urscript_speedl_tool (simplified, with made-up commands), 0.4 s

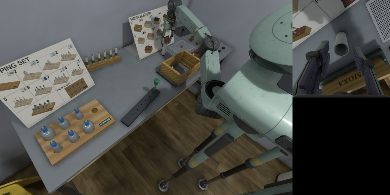R 229 653 1074, 0 100 0, 99 0 17, 46. Base. Camera 1610, 9 79 61, 99 -11 0

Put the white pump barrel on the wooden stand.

speedl(in_tool([-0.004, 0.000, 0.024, 0.00, 0.00, 0.00]), a=5)
rq_move(158)
set_base([0.000, 0.000, 0.000])
